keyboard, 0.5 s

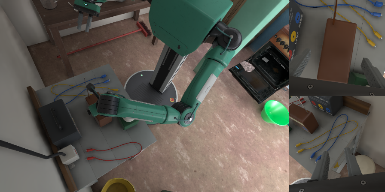R -191 644 669, -18 71 -68, -97 -1 25, 30. L -79 764 310, -24 91 35, 82 0 57, 99. Base. Camera 923, 16 88 44, 98 -18 0

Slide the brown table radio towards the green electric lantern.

L> a2 f19 w9
